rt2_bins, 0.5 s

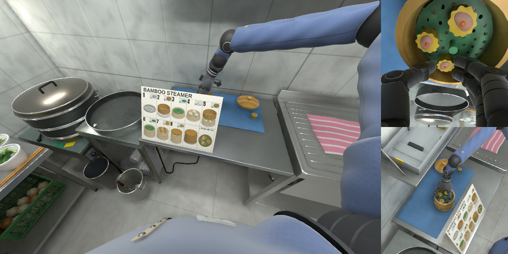R 821 -94 118, 6 38 -92, -99 11 -2, 32, tips 0 -28 177, 15 26 178, -15 27 178. Base. Camera 135 -10 620, 66 -3 -75, -5 -100 0

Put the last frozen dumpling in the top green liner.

0 126 122 146 128 128 128 200 128 128 128 128 128 128 128 128 128 128 128 128
